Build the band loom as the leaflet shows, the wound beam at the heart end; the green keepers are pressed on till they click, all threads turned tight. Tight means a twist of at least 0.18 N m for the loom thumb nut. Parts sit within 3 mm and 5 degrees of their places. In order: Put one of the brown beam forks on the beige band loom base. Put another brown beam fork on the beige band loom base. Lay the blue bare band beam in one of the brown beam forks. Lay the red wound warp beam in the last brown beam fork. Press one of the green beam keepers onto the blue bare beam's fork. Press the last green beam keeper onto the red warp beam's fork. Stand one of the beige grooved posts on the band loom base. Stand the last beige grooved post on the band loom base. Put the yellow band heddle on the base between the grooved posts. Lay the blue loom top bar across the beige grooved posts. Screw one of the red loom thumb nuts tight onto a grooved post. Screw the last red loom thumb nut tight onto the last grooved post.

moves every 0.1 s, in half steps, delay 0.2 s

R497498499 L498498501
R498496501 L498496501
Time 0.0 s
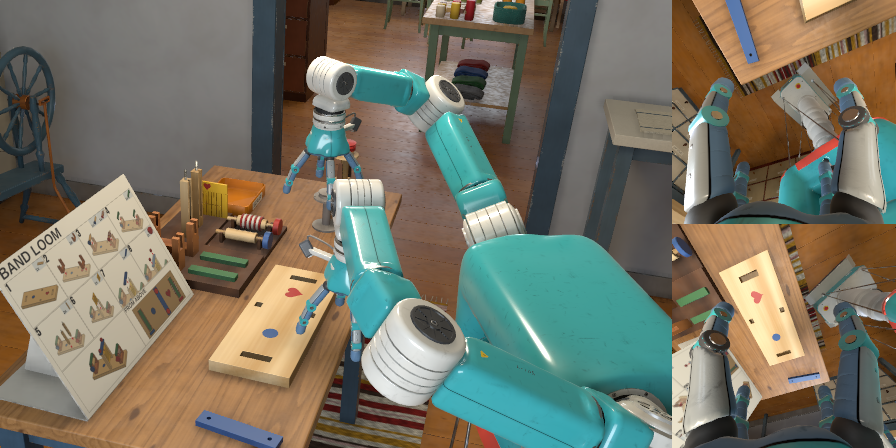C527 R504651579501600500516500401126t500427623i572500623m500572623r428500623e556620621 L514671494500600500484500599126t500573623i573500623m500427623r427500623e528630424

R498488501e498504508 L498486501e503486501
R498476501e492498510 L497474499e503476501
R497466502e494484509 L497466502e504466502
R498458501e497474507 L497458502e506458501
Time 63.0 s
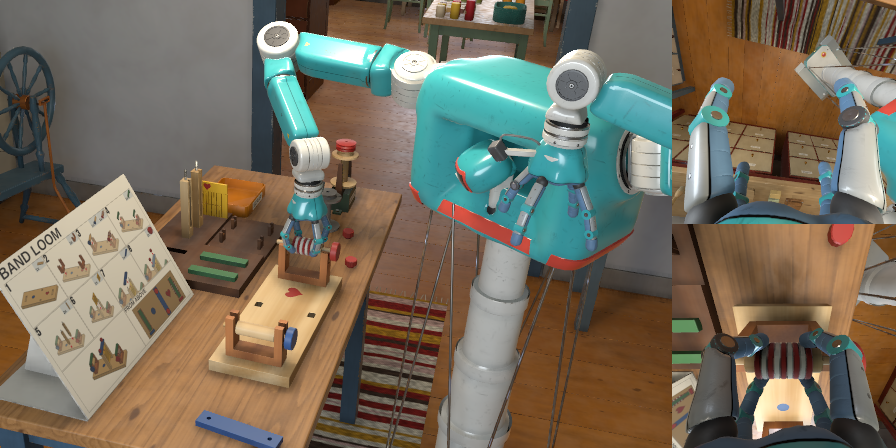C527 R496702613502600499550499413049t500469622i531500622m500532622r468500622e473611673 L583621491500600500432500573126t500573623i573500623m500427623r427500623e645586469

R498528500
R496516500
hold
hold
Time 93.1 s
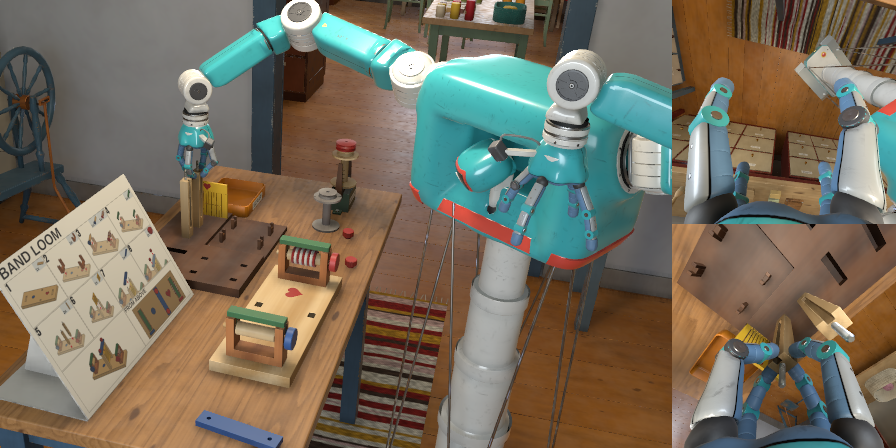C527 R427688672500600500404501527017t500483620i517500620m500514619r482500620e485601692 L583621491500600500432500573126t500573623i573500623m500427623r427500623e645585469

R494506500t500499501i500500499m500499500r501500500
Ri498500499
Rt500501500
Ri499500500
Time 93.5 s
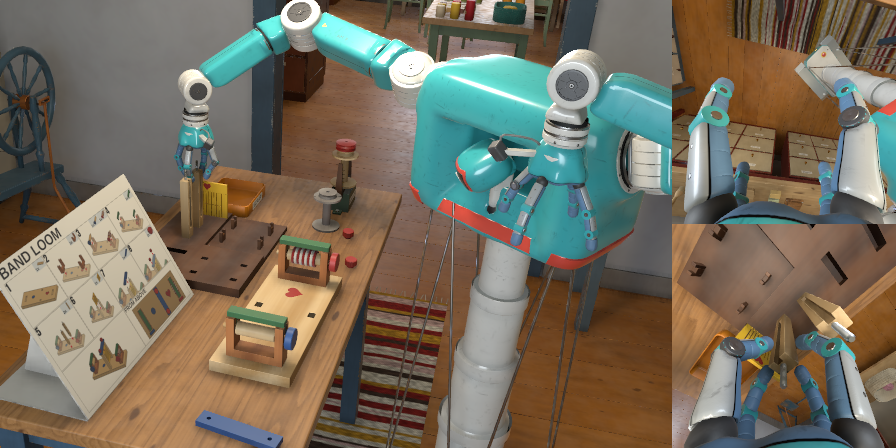C527 R427688672500600500404501527037t500475623i526500624m500526624r474500624e485601692 L583621491500600500432500573126t500573623i573500623m500427623r427500623e645585469

hold
hold
Rt500506500i495500500m500494500r506500500
Ri490500500
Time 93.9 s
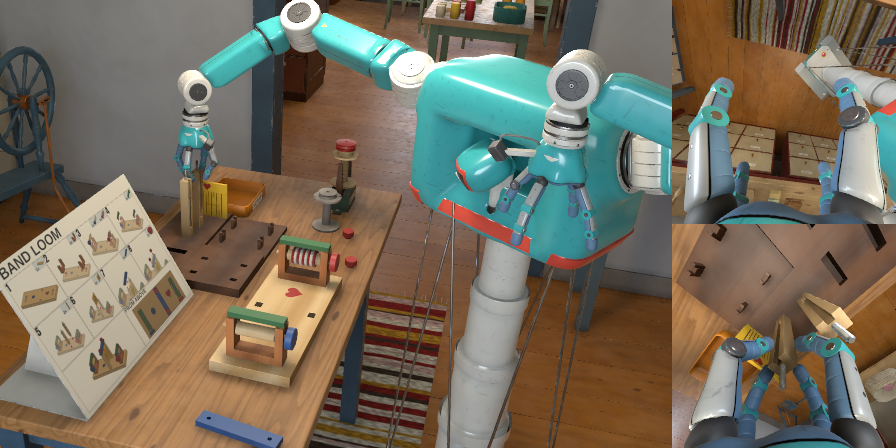C527 R427688672500600500404501527034t500476623i524500623m500524624r476500623e484601692 L583621491500600500432500573126t500573623i573500623m500427623r427500623e645585469

Rt500506500i493500500m500494500r506500500
Rt500506500i495500500m500494500r506500500
Rt500503499i498500499m500496499r504500499
Rt500506496i491500495m500490495r510500495
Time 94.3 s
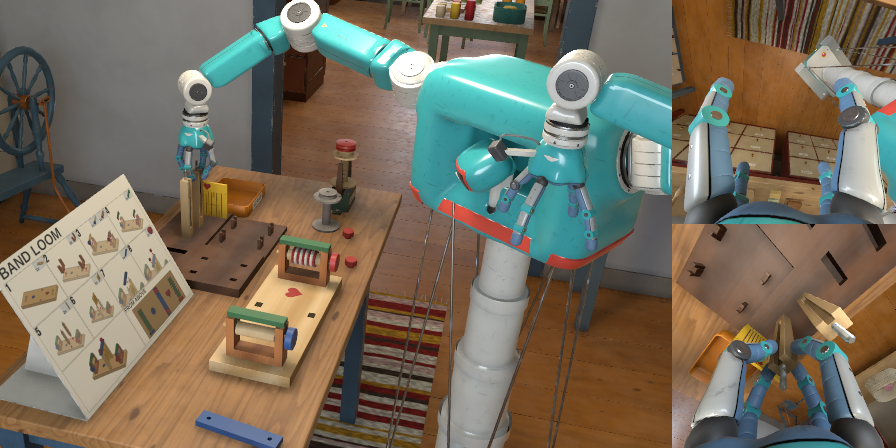C527 R427688672500600500404501527024t500482624i518500623m500519624r481500624e484601692 L583621491500600500432500573126t500573623i573500623m500427623r427500623e645585469

R494502502t500510493i483500490m500484490r517500490
R494496502t500514491i477500486m500479486r523500485
R494486500t500513493m500480488
R496474500t500512494r522500487
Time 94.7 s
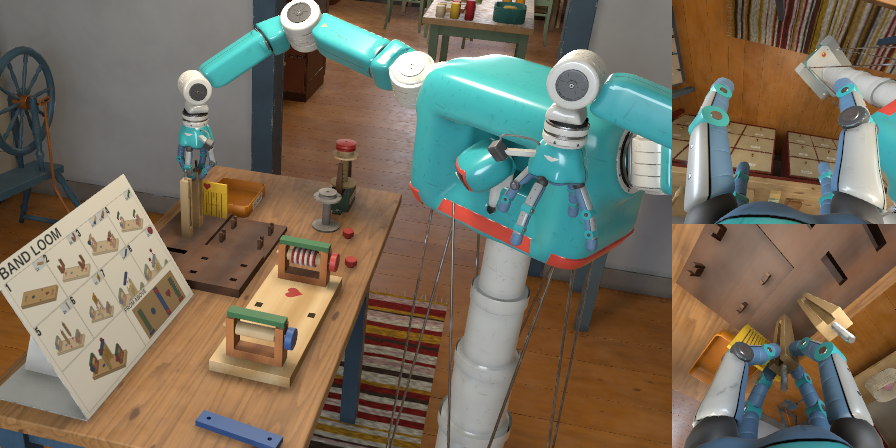C527 R427688672500600500404501527015t500486621i516500622m500514622r484500623e484601692 L583621491500600500432500573126t500573623i573500623m500427623r427500623e645585469

R502464498t500511494
R516458490
R536456479
R561460461
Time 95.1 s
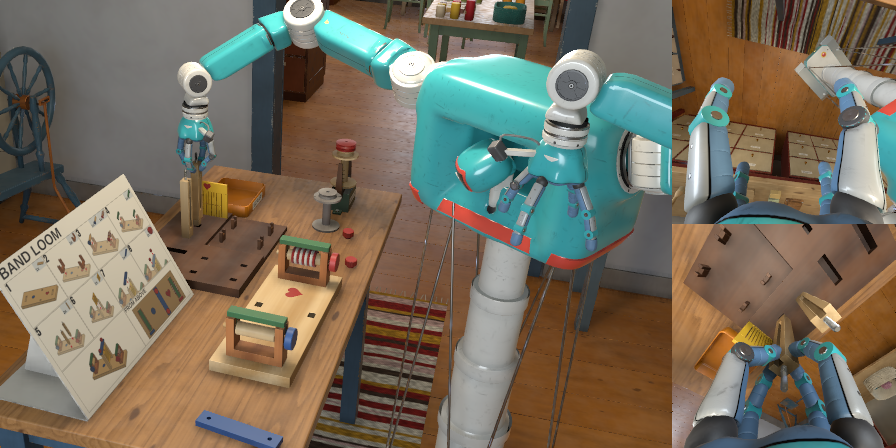C527 R428682671500600500404500526013t500488621i516500622m500514621r484500622e486598694 L583621491500600500432500573126t500573623i573500623m500427623r427500623e645585469

R579466450
R583468444
R579470440
R577468434
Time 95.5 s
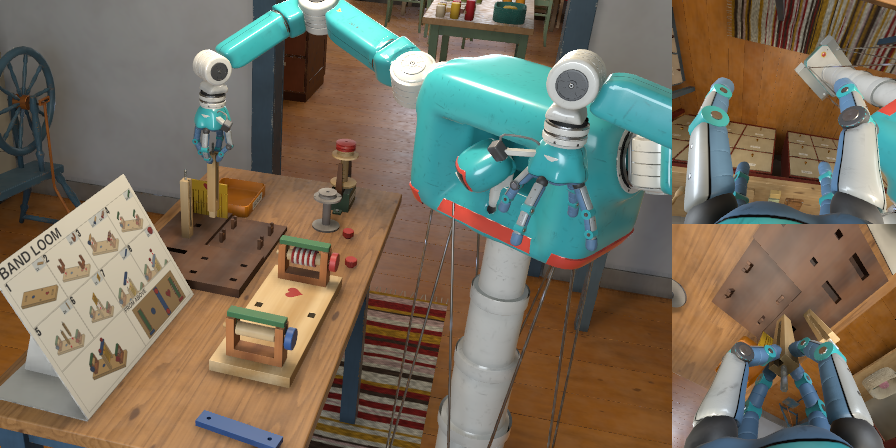C527 R441673663500600500404500526013t500487621i516500622m500514621r484500622e494591699 L583621491500600500432500573126t500573623i573500623m500427623r427500623e645585469

R573466429
R566464423
R558464417
R550466411
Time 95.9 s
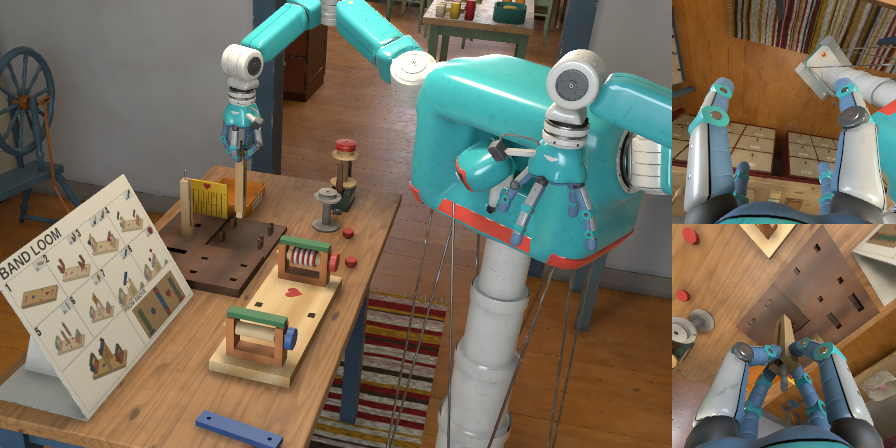C527 R458665649500600500404500526013t500487621i516500622m500514621r484500622e500587702 L583621491500600500432500573126t500573623i573500623m500427623r427500623e645585469

R542466407
R530466401
R520476398e424526422
R510504398
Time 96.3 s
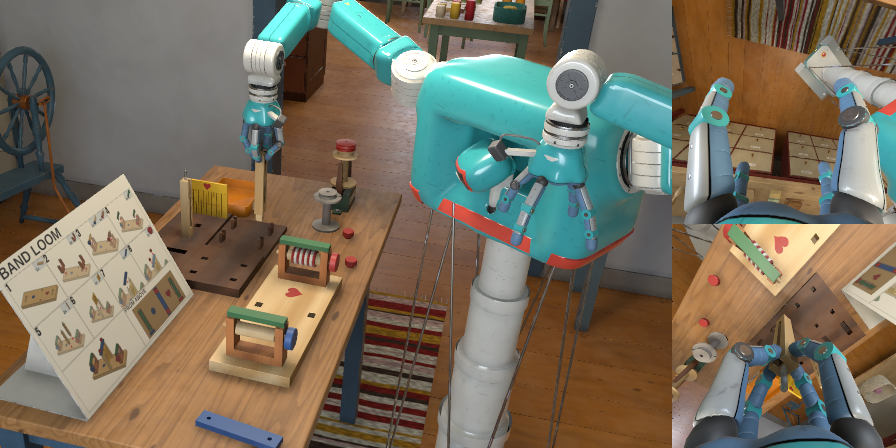C527 R470657630500600500404500526013t500487621i516500622m500514621r484500622e494589698 L583621491500600500432500573126t500573623i573500623m500427623r427500623e645585469

R502530402500498500500i477500486
R498556408
R494570414500500500500
R494572418
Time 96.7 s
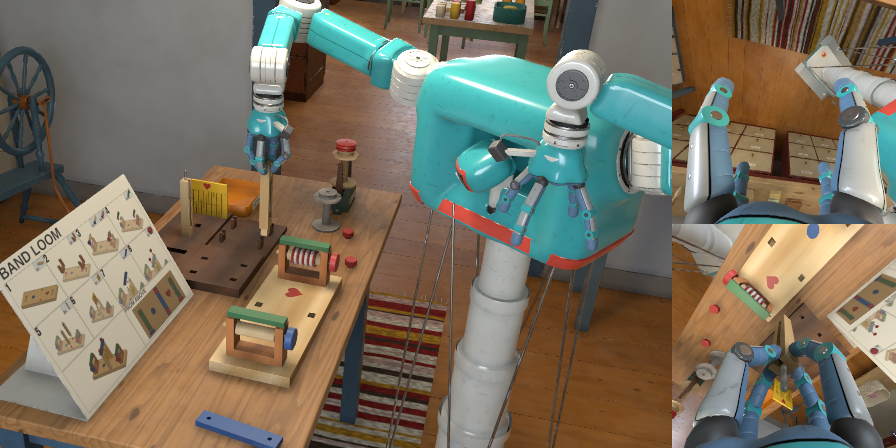C527 R474655611500600500404500526013t500487621i516500622m500514621r484500622e479596682 L583621491500600500432500573126t500573623i573500623m500427623r427500623e645586469

R496566426
R495552448
R495538468
R496526488
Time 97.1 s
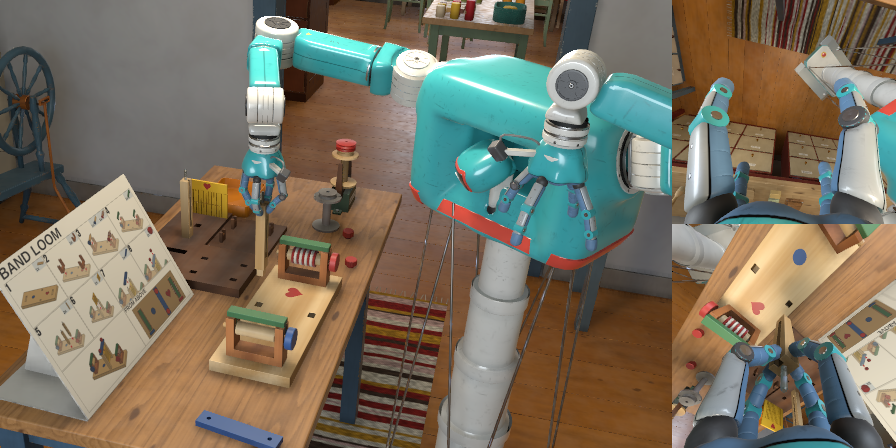C527 R474671590500600500403500526013t500487621i516500622m500514621r484500622e470606663 L583621491500600500432500573126t500573623i573500623m500427623r427500623e645585469

R498518498
R498512502
R496510500
R496508500
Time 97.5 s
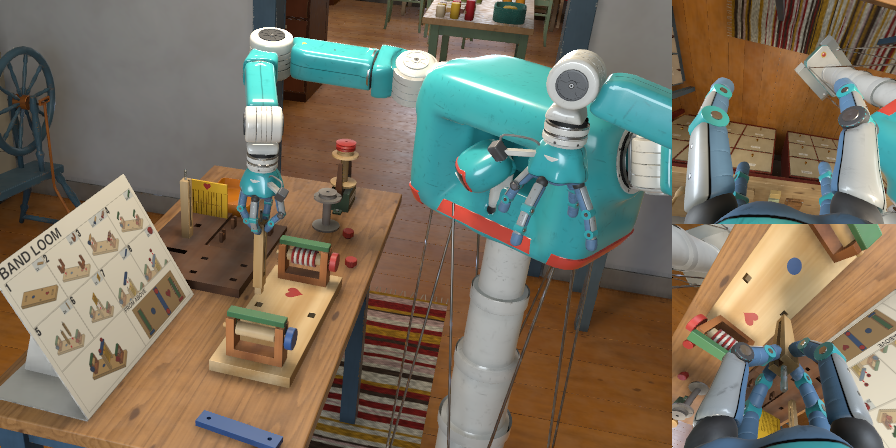C527 R473677586500600500403500526013t500487621i516500622m500514621r484500622e468610658 L583621491500600500432500573126t500573623i573500623m500427623r427500623e645585469

R496506500
hold
hold
hold
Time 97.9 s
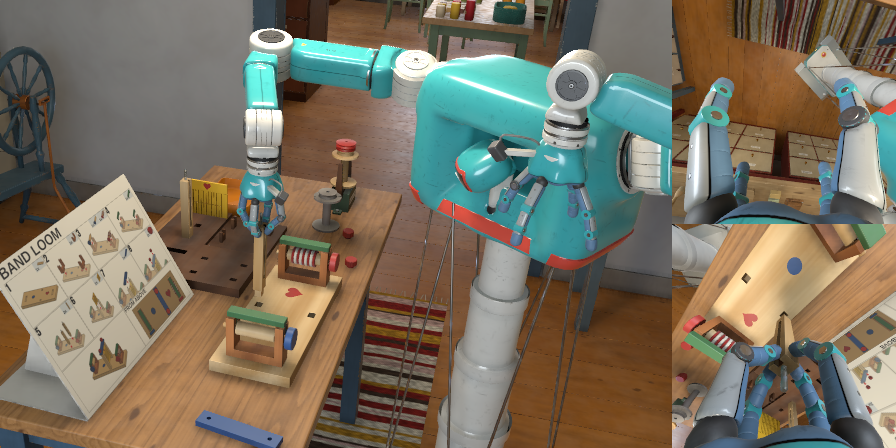C527 R473679586500600500403500526013t500487621i516500622m500514621r484500622e468611658 L583621491500600500432500573126t500573623i573500623m500427623r427500623e645585469

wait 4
R496510500
R496522500500502498500
R496528500
R496528500
R496528502m500482489
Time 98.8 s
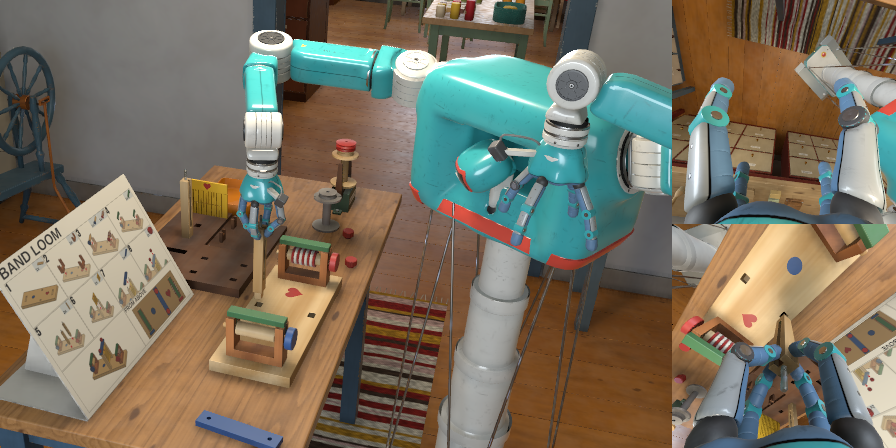C527 R473681586500600500404500526013t500487621i516500622m500514621r484500622e468612658 L583621491500600500432500573126t500573623i573500623m500427623r427500623e645585469

R496528502
R498528500
R498526500
hold
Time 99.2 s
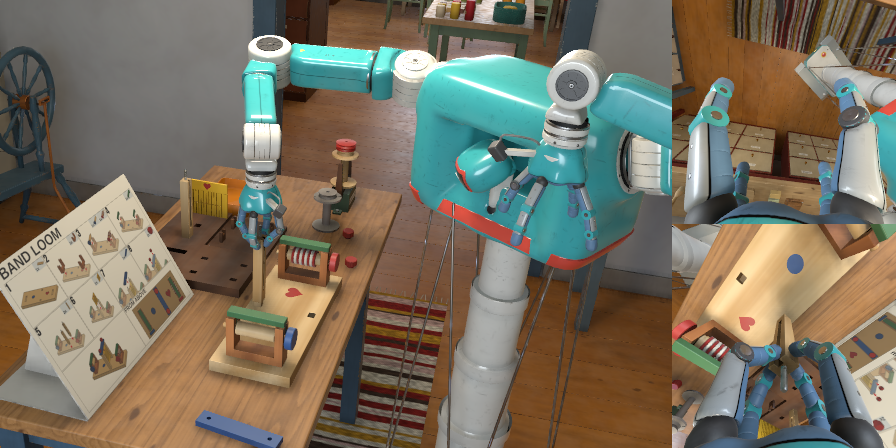C527 R473686586501600500404501527013t500488621i516500622m500514621r484500622e468615657 L583621491500600500432500573126t500573623i573500623m500427623r427500623e645585469

R496508502
R496508502t500512493i478500487m500480488
hold
Rt500511493
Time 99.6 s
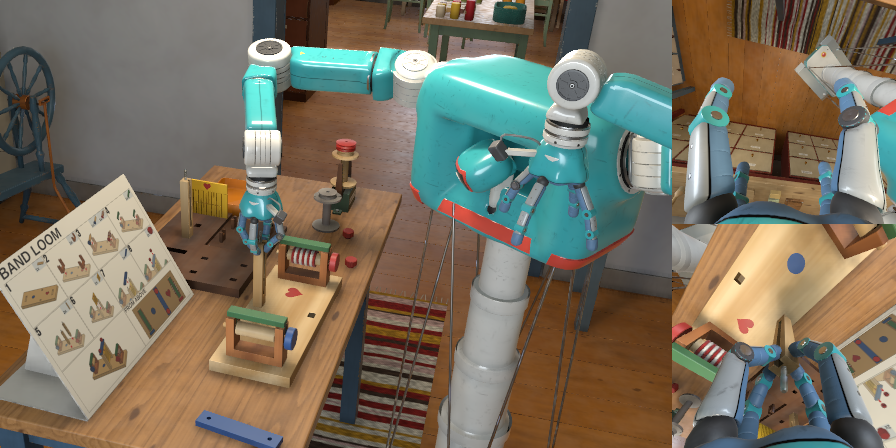C527 R473689586501600500404501527013t500488621i516500622m500514621r484500622e468616657 L583621491500600500432500573126t500573623i573500623m500427623r427500623e645585469

Rt500506496i485500492m500487493r515500492
Rt500496500i498500498m500500499r502500498
Rt500490502i507500501m500509501r493500501
Rt500489503i508500501m500510502r492500501
Rt500491502i508500502m500510502r492500501
Rt500496501i504500501m500505501r496500501
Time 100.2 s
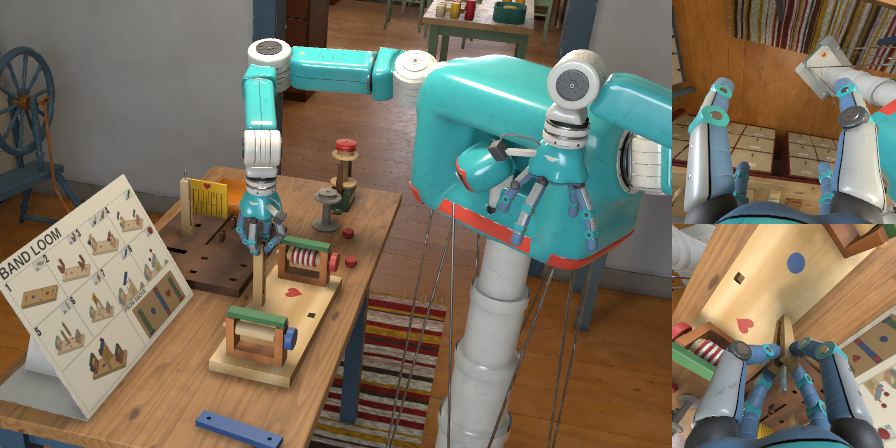C527 R473689586501600500404501527018t500484621i518500622m500516621r482500622e468616657 L583621491500600500432500573126t500573623i573500623m500427623r427500623e645586469

Rt500499500
R496500500
R496488500r501500500
R496472500
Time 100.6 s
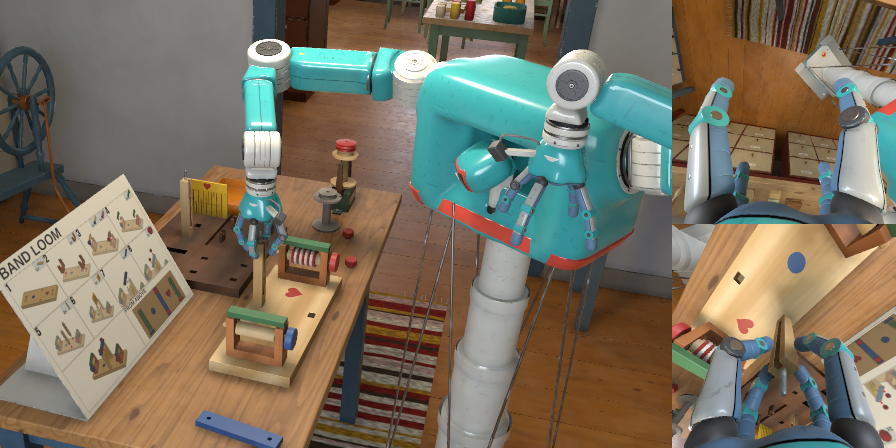C527 R473689586501600500404501527035t500476623i524500623m500524623r476500623e468616657 L583621491500600500432500573126t500573623i573500623m500427623r427500623e645585469

R498450500e498468490 Le524506500
R494432508e500460496
R475436534e506460520
R455450561e513462546
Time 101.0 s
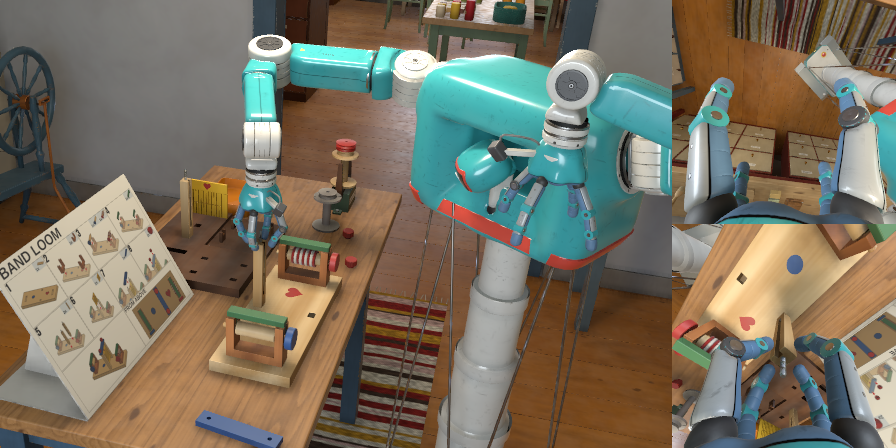C527 R473683586501600500404501527035t500476623i524500623m500524623r476500623e468613658 L582621491500600500432500573126t500573623i573500623m500427623r427500623e645586469

R442474581
R436492591
R434502591
R432504591
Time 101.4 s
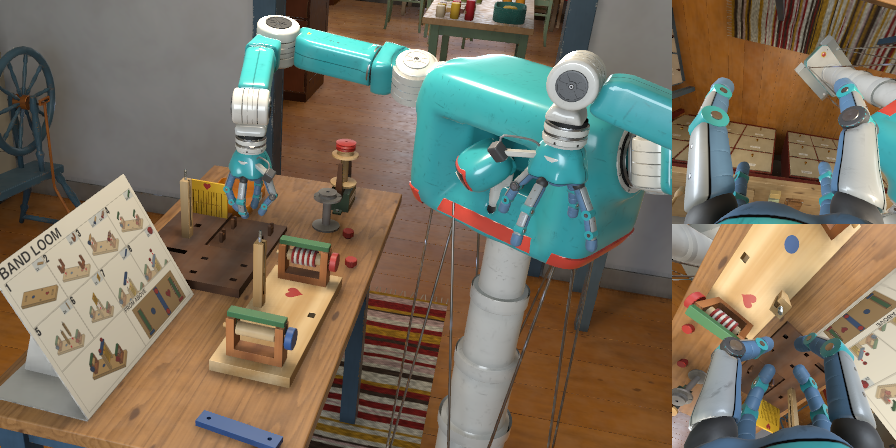C527 R465671597500600500404500527035t500476623i524500623m500524623r476500623e472605669 L583621491500600500432500573126t500573623i573500623m500427623r427500623e645586469

R432504591500498500500
R432504593
R432504593
R432504591
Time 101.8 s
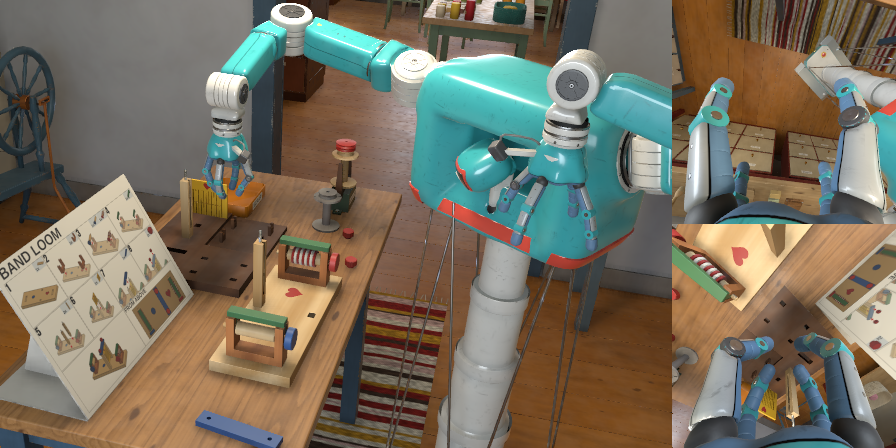C527 R452671617500600500404500526035t500476623i524500623m500524623r476500623e478601683 L583621491500600500432500573126t500573623i573500623m500427623r427500623e645585469

R432504591
R432504591
R436508589
R440512581
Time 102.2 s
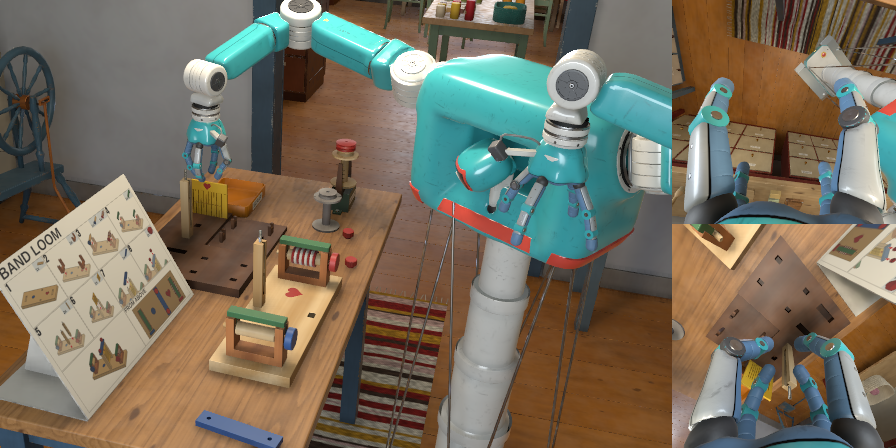C527 R438671637500600500403501526035t500476623i524500623m500524623r476500623e483599689 L583621491500600500432500573126t500573623i573500623m500427623r427500623e645585469

R453516561
R467516539
R480512522
R488508510500498502500
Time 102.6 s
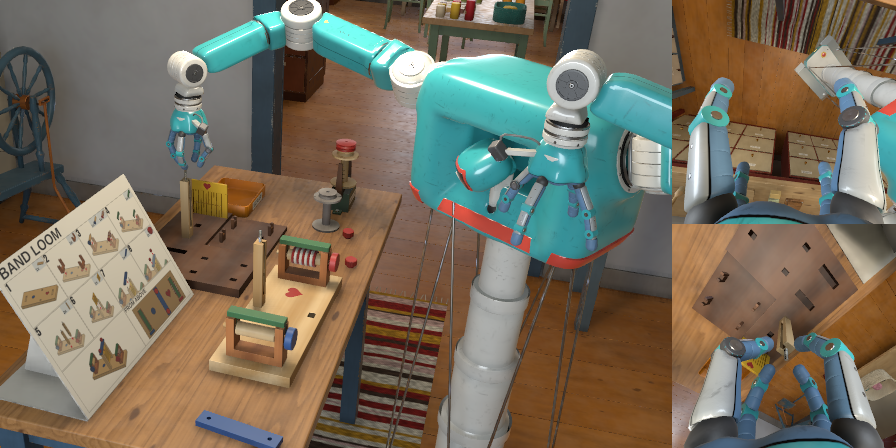C527 R426673654500600500403501526035t500476623i524500623m500524623r476500623e483600690 L583621492500600500432500573126t500573623i573500623m500427623r427500623e645585469

hold
R496504502
hold
hold
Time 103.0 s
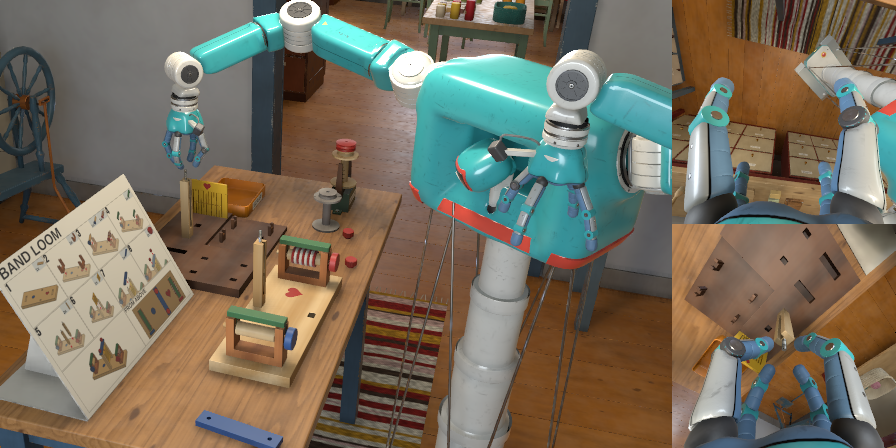C527 R424674657500600500403500525035t500476623i524500623m500524623r476500623e483601690 L583621491500600500432500573126t500573623i573500623m500427623r427500623e645585469

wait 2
R494520500502502498500
R494538500
R494552500500500498500e492506492
R494554502500500498500e494504492
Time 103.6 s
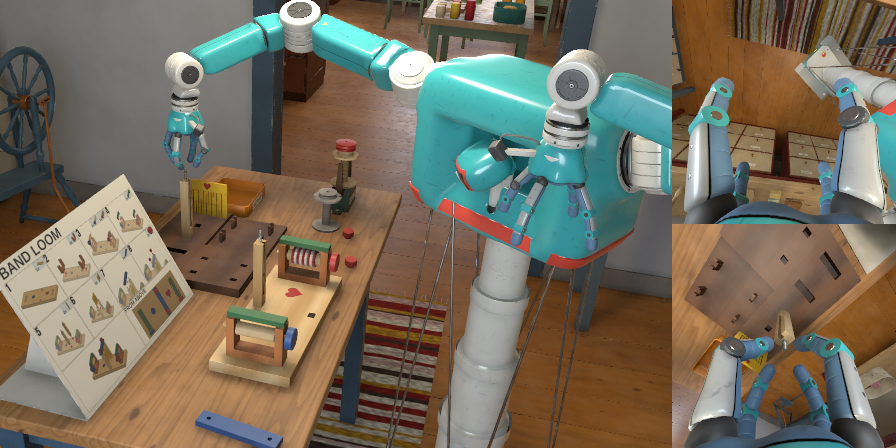C527 R424676657500600500403500526035t500476623i524500623m500524623r476500623e483602690 L583621491500600500432500573126t500573623i573500623m500427623r427500623e645585469

R494546500
R496536500
R496522500
hold
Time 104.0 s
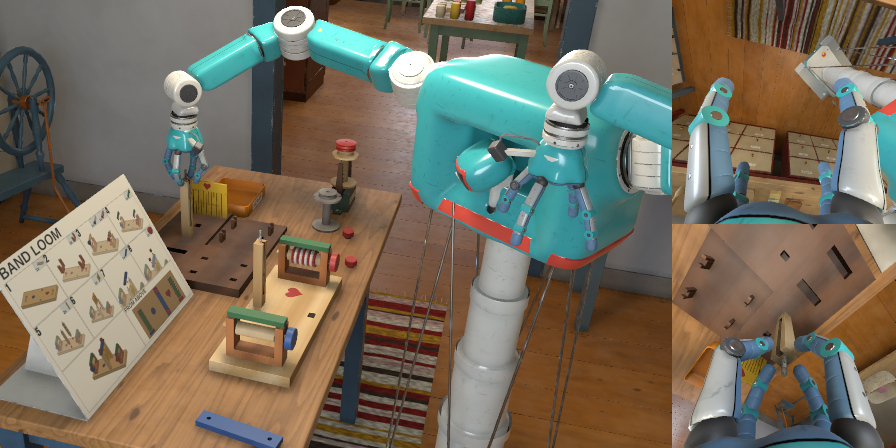C527 R423685657501600501403501526035t500476623i524500623m500524623r476500623e480605687 L583621491500600500432500573126t500573623i573500623m500427623r427500623e645586469

R494504502
hold
Rt500504500i496500500m500496500r505500500
Rt500511500i490500500m500489500
Rt500508500i495500500m500490500r506500500
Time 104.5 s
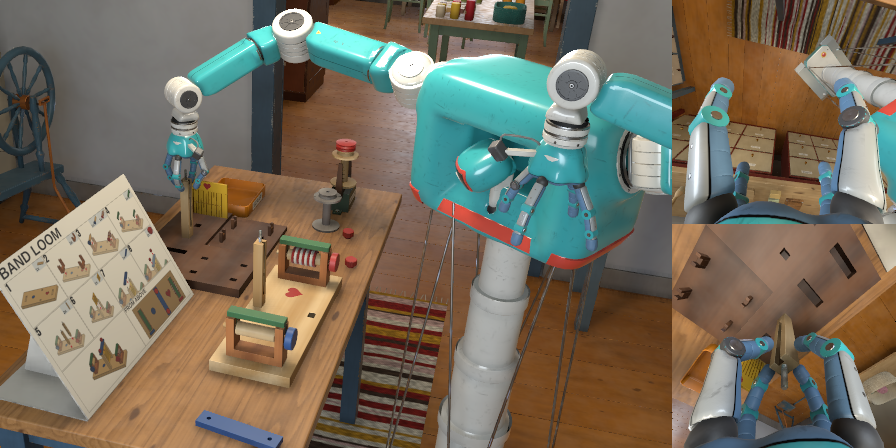C527 R424688657501600501403500526035t500476623i524500623m500524623r476500623e480606687 L583621491500600500432500573126t500573623i573500623m500427623r427500623e645586469

Rt500505500i494500500m500495500r506500500
Rt500503500i496500500m500496500r506500500
Rt500505498i492500497m500493497r507500497
Rt500511494i483500491m500484491r516500491
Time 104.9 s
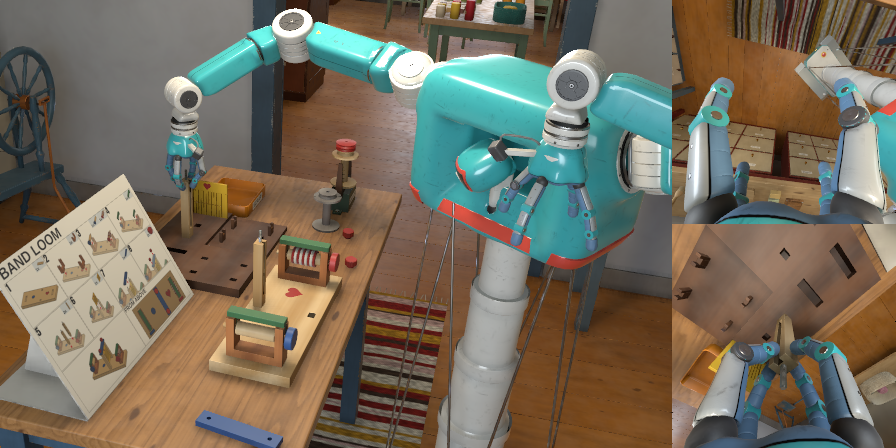C527 R424688657501600501403501526018t500484623i518500624m500516623r482500624e480606687 L583621491500600500432500573126t500573623i573500623m500427623r427500623e645586469

Rt500514491i477500486m500479486r521500486
R496502500t500512493i480500488m500482489r519500488
R496496500t500513493i478500487m500480488r521500487
R494488502t500513492i477500486m500479487r522500487
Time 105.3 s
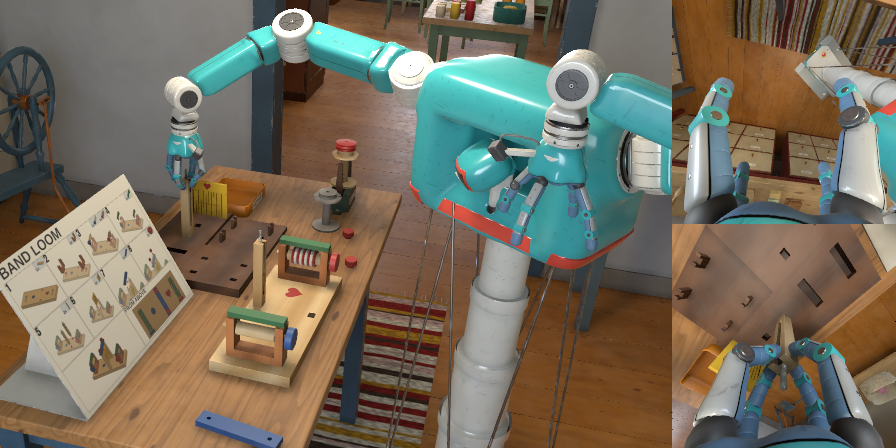C527 R424688657501600501403501526013t500487622i516500623m500513622r484500623e480606687 L583621491500600500432500573126t500573623i573500623m500427623r427500623e645586469

R494478502
R498468498500498500500
R506462488500488500500
R518464478500474498500
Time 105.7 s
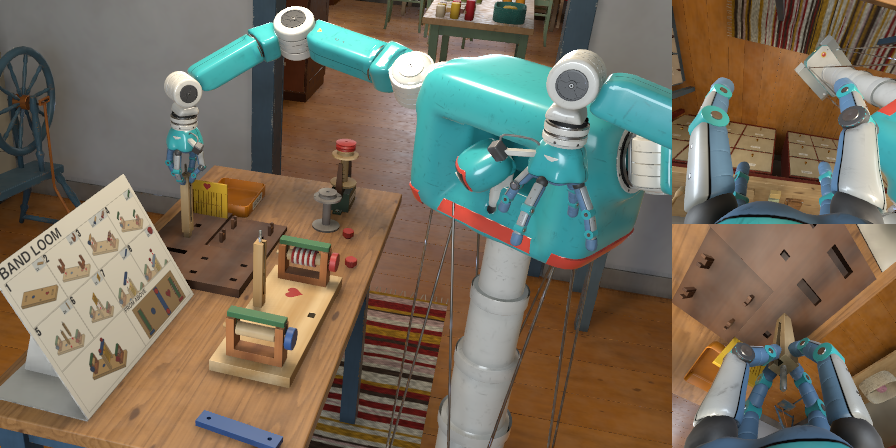C527 R423685657501600501403501526013t500487622i516500623m500513622r484500622e480605687 L583621491500600500432500573126t500573623i573500623m500427623r427500623e645586469

R533476463500456498500
R545488449500442500500
R551494443500436500500
R551494443500436500500
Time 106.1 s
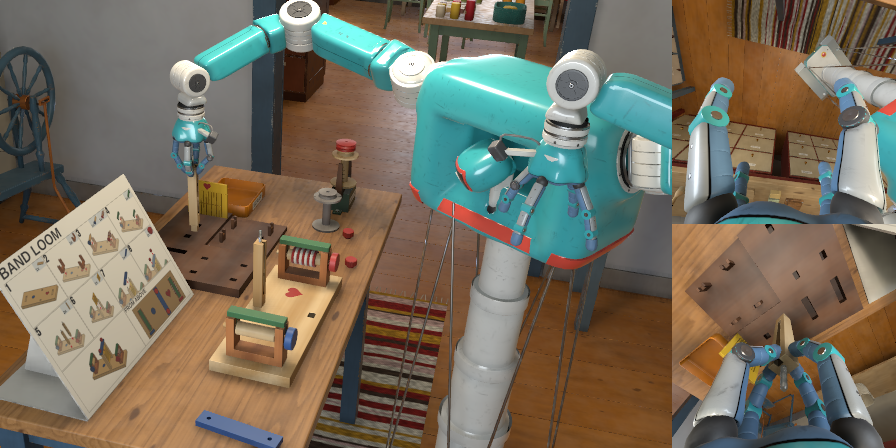C527 R430677651501600501400501501012t500488622i516500623m500513622r484500622e483601690 L583621491500600500432500573126t500573623i573500623m500427623r427500623e645586469

R551496443500436498500
R551498445500436498500
R551498443500434500500
R551498443500434500500
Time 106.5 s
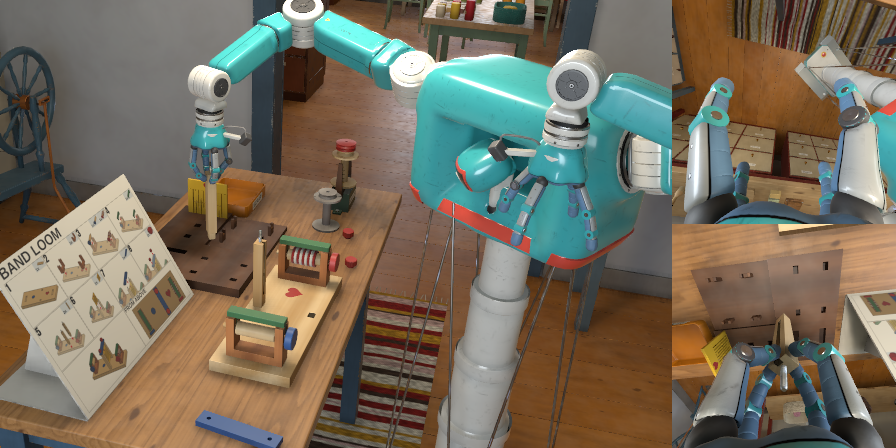C527 R442675638500600501411501454012t500488622i516500623m500513622r484500622e484599691 L583621491500600500432500573126t500573623i573500623m500427623r427500623e645586469

R551496443500436498500
R551496443500436498500
R553498443500436500500
R551498443500436500500e479504470
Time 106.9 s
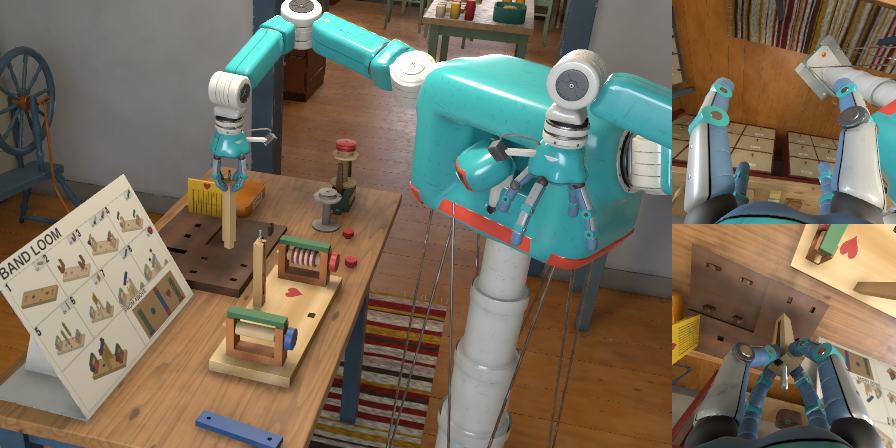C527 R454674626500600501445501417012t500488622i516500623m500513622r484500622e483599689 L583621491500600500432500573126t500573623i573500623m500427623r427500623e645586469

R551496443500436498500
R553496443500436498500
R553498443500436498500
R551498443500436500500
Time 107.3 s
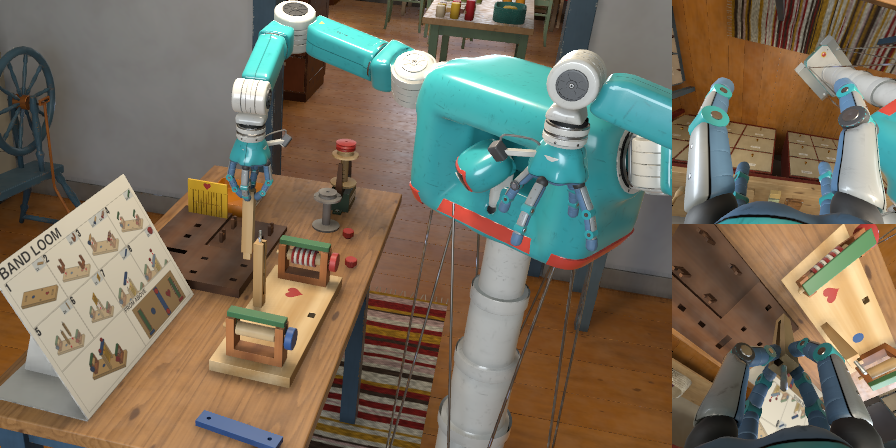C527 R466673613500600501491501400012t500488622i516500623m500513622r484500622e479600684 L583621491500600500432500573126t500573623i573500623m500427623r427500623e645586469

R551498445500436500500
R553498443500436498500
R553502443500436498500
R551506443500436500500
